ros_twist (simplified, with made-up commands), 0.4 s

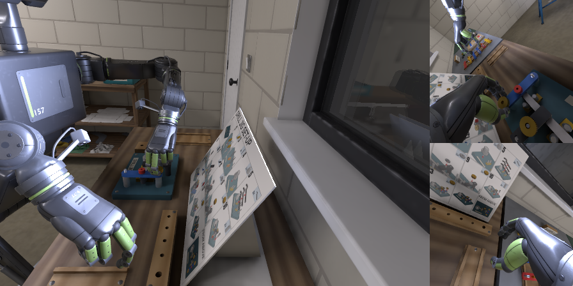R 504 -341 123, -1 0 -100, 100 0 -1, 50, tips 15 14 124, 24 79 125, 6 79 125, -10 41 66, -21 39 59. L 446 -8 87, 0 1 -100, -4 100 1, 22, tips 16 -28 124, 24 -65 125, 6 -65 124, -11 -43 56, -22 -42 51. Base. Camera 730 -585 478, -17 89 -43, 98 21 6

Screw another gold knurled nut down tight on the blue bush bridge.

right_twist: {linear: {x: 0.000, y: -0.001, z: 0.000}, angular: {x: 0.00, y: 0.00, z: 0.02}}
right_gripper: {position: 0.050}
right_thumb: {thumb_x: 0.000, thumb_y: 0.000, thumb_z: 0.000}
right_index: {index_x: 0.000, index_y: 0.000, index_z: 0.000}
right_middle: {middle_x: 0.000, middle_y: 0.000, middle_z: 0.000}
right_ring: {ring_x: 0.000, ring_y: 0.000, ring_z: 0.000}
right_little: {little_x: 0.000, little_y: 0.000, little_z: 0.000}
left_twist: {linear: {x: 0.001, y: 0.002, z: -0.003}, angular: {x: 0.01, y: 0.02, z: -1.87}}
left_gripper: {position: 0.007}
left_thumb: {thumb_x: 0.000, thumb_y: 0.006, thumb_z: 0.001}
left_index: {index_x: 0.000, index_y: -0.004, index_z: 0.002}
left_middle: {middle_x: 0.000, middle_y: 0.000, middle_z: 0.000}
left_ring: {ring_x: 0.000, ring_y: 0.000, ring_z: 0.000}
left_little: {little_x: 0.000, little_y: 0.000, little_z: 0.000}
cmd_vel: {linear: {x: 0.000, y: 0.000}, angular: {z: 0.000}}
